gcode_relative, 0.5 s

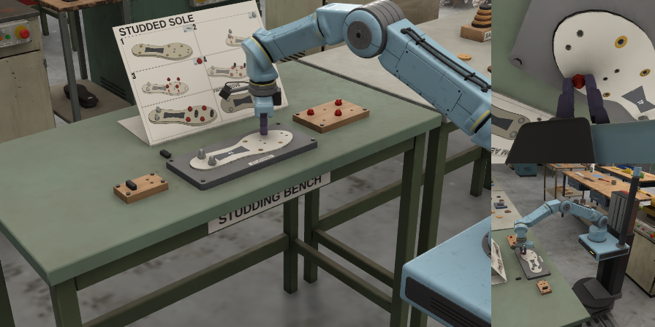R 729 85 919, 0 0 -100, -80 61 0, 16. Base. Camera -480 1065 1608, 71 -54 -45, -62 -79 -3

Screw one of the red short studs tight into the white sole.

G91 G1 X0.6 Y-0.3 Z0.6 A0.0 B0.0 C0.2 S30.8
